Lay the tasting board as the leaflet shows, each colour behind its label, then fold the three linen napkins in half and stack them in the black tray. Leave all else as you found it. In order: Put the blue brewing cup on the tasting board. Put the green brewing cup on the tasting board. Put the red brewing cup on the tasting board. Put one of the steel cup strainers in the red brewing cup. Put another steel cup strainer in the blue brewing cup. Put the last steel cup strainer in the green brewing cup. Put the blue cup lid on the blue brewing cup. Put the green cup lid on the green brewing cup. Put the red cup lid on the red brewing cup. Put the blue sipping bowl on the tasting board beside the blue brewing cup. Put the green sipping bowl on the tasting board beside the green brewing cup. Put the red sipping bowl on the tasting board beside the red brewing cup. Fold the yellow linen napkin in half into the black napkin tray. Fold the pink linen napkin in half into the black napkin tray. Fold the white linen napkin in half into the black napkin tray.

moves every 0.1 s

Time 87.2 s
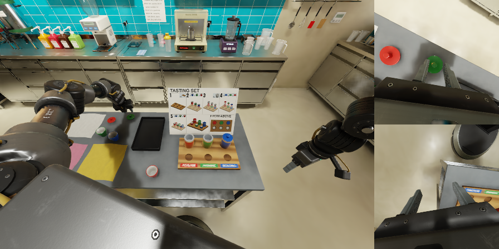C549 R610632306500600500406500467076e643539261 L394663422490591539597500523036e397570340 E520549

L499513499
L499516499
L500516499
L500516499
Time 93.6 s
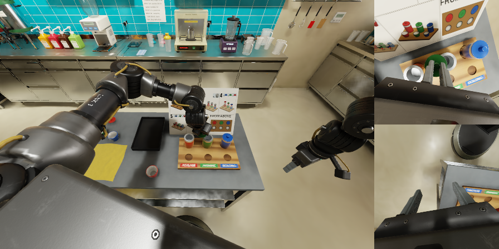C549 R610632306500600500406500467076e643539261 L522645362522591534584500445015e449560351 E520549

L528501495500504500500
L520503496500503500500
L511507498
L503509500
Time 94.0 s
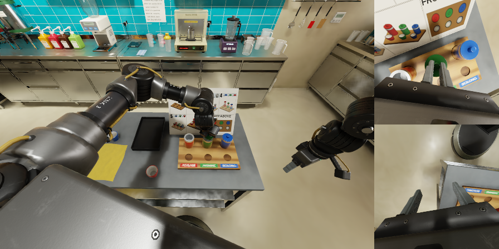C549 R610632306500600500406500467076e643539261 L530647361523592533582500443015e458562350 E520549

L500506500
L499502500
hold
hold
hold
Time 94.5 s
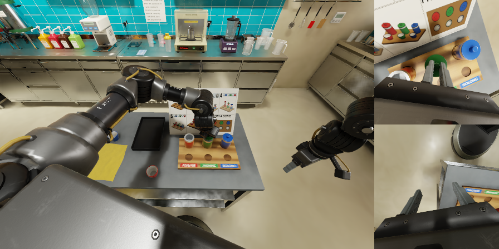C549 R610632306500600500406500467076e643539261 L530648361523591533582500443015e458563350 E520549

hold
L500502500
L500505500
L499506500
